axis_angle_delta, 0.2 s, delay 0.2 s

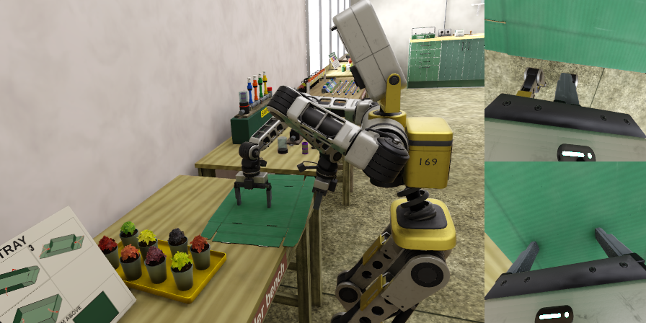R 493 -68 815, 0 0 -100, -100 3 0, 109. L 254 -49 833, 25 -1 -97, -6 -100 0, 0. Base. Camera 78 1131 1454, 33 -88 -35, -94 -32 -9

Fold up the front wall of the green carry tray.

right position: -0.8 -0.1 -1.2; rotation: 0.00 0.00 -1.00 1.9; gripper: 11.0
left position: -0.2 -0.6 -0.3; rotation: -0.62 -0.74 -0.26 0.3
base: 0.0 0.0 0.0
